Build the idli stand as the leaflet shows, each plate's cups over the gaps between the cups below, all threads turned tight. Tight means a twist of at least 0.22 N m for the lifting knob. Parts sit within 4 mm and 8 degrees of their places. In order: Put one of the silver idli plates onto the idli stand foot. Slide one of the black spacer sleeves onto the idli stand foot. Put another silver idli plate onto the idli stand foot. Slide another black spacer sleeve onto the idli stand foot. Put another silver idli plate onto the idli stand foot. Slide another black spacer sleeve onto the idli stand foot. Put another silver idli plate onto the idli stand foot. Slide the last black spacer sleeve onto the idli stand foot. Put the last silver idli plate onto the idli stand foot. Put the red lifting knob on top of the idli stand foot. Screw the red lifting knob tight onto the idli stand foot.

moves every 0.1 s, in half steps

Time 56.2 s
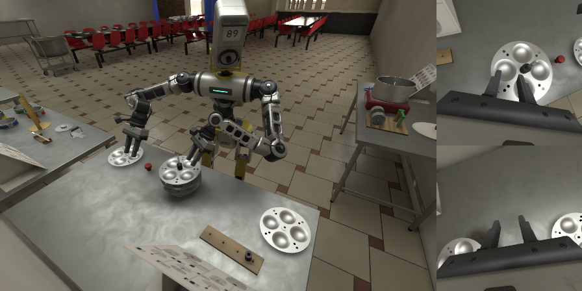C537 R402638423470583453416500555040e385611510 L471644414449580468447500585034e561634422

L589524439502466498500
R500500502 L587524439502462498500
L588526441500462498500
L588528441500462498500e562508522
L588528441500462500503
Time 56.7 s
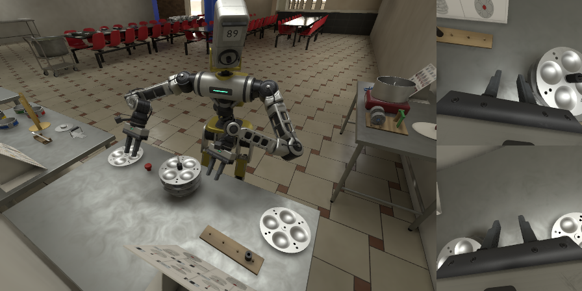C537 R402639423470583453416500555040e385611510 L493650399462580454423500564034e580635426

L586528442502464500500
L586528442502464498500
L588530443502462498500
L588532443500462500500
L588532445500462500500
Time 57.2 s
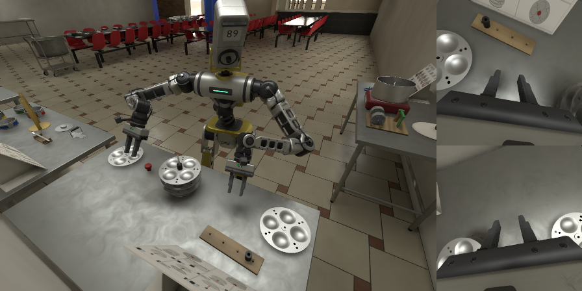C537 R402638423470583453416500555040e385611510 L519659382481581445405499531037e594634432

L589532447502462498500
L589532447502462498500
L589532447500462500500
L589534449500464500500
L589534451500464500500
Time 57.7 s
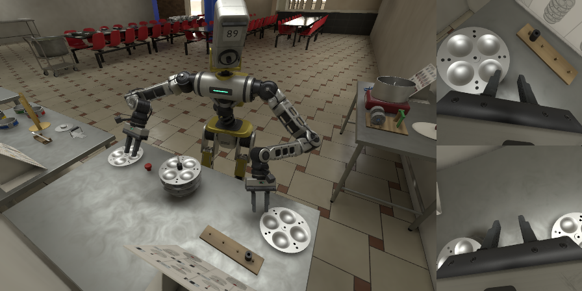C537 R402638423470583453416500555040e385611510 L543668368502582443400500497037e602633437

L588536455502466500500
L585534460502470500500
L572530466500478500500
L557524475500488500500
L540518483500494500500
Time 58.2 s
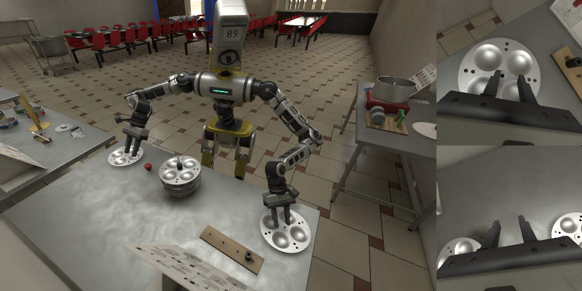C537 R402638423470583453416500555040e385611510 L562676359513583445403500476037e606631439

L527512490
L514506496
hold
hold
hold
L500502502500498498500
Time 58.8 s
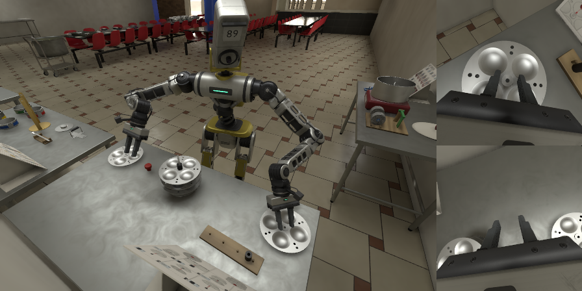C537 R402638423470583453417500555040e385611510 L564677358514582445403500476037e607631440

L500502502500496500500
L500502502500496500500
L500504502500496500500
L500506502500496500500
L500504502500496500500
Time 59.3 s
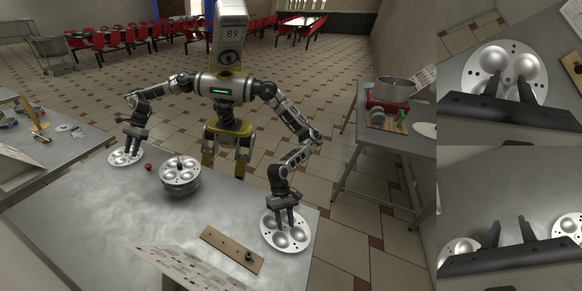C537 R402638423470583453416500555040e385611510 L564678358516582446404500472037e606632440

L500506502
L500508500
hold
hold
L500502500500500500463
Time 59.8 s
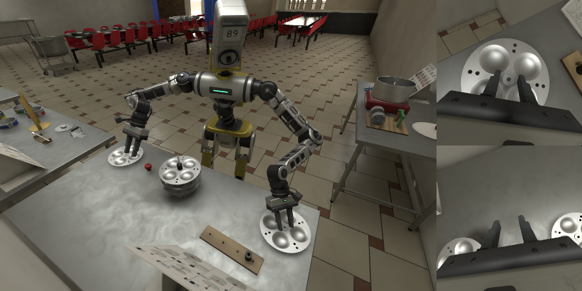C537 R402638423470583453416500555040e385611510 L565679358516582446404500471037e606632440

hold
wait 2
L500500500
L500484500
L496466503
L477450510500502500500
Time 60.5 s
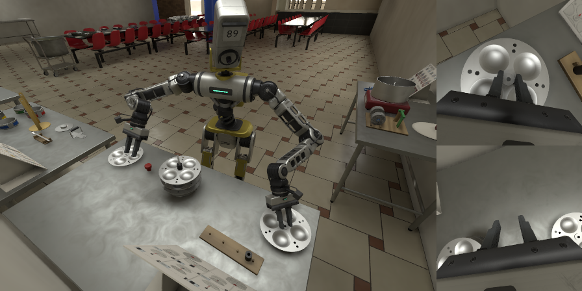C537 R402639423470583453416500555040e385611510 L564676359516582446404500471025e606631440

L453444520500506500500
L430444530500514500500
L417446538500520500500
L411450541500526500500
L411450541500528500500
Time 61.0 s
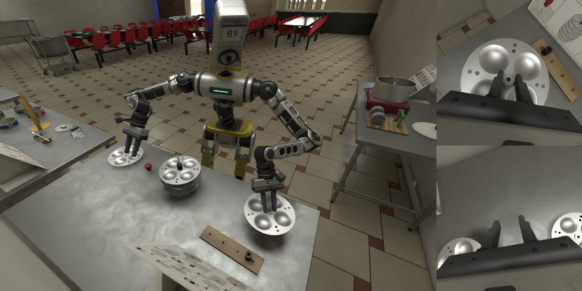C537 R402638423470583453417500555040e385611510 L548663366510582444402500483025e601631435

L409454541500530500500
L408454543500530500500
L408456543500530500500e462484464
L408456543500530502500e465468457
L408460545500530502500e459470458
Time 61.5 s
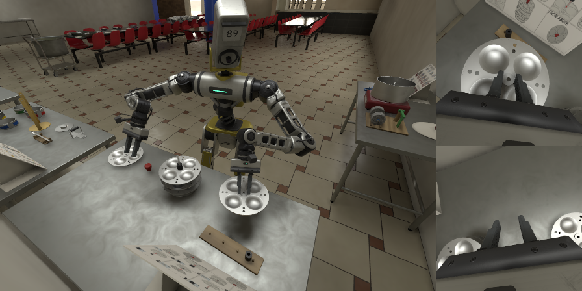C537 R402638423470583453417500555040e385611510 L522649379493582444401500513025e591629426

L406460548500530500500e451472459
L408460547500530500500e445470462
L408462547500530500500e444466465
L406464548500530500500e438464465
L407464549500530502500
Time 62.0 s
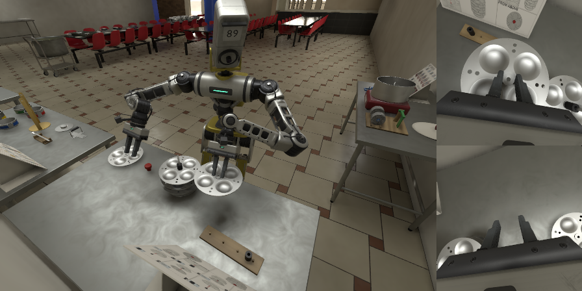C537 R402638423470583453417500555040e385611510 L497639391478582448408501540025e576620416

L407468551500530502500
L407470551500532500500
L407470553500532500500
L410474555500530500500
L414480556500526500500
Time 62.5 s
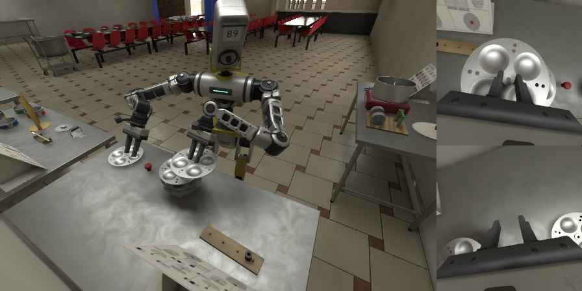C537 R402638423470583453417500555040e385611510 L472631406464582456423501564025e555616413

L419486553500522502500
L435492547500514502500
L451498538500508500500
L468502527500504500500
L479504520e480492503
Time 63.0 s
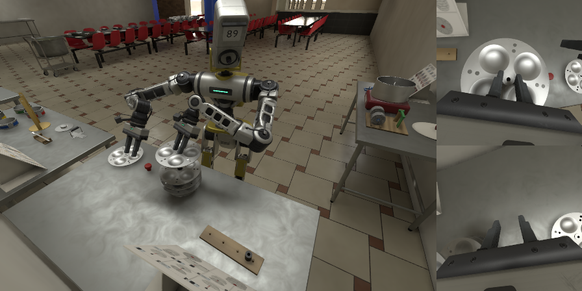C537 R402638423470583453417500555040e385611510 L457629417459582461432501573025e540614415

L490502512e494490499
hold
hold
hold
hold
L500510500
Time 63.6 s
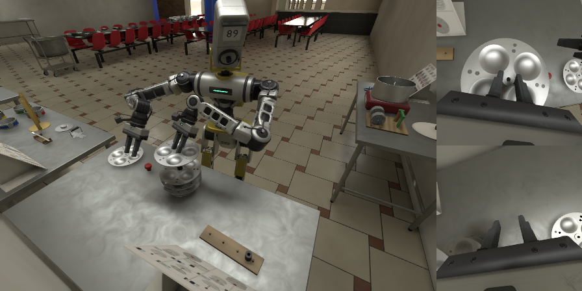C537 R402639423470583453416500555040e385611510 L455630419459582461432500573025e539612415

L500520502
L500522502
L500518500
L500516500
L500518500
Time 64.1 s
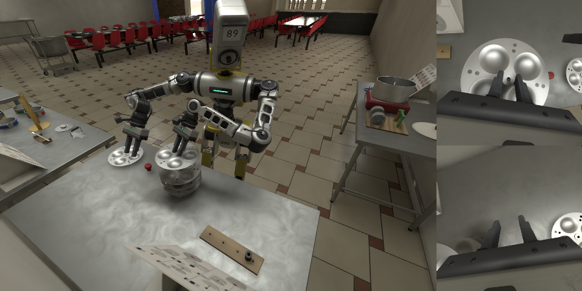C537 R402638423470583453417500555040e385611510 L455635419459582461432500573025e540615416

L500530500
L500544500
L500548500
L500546500
L500532500
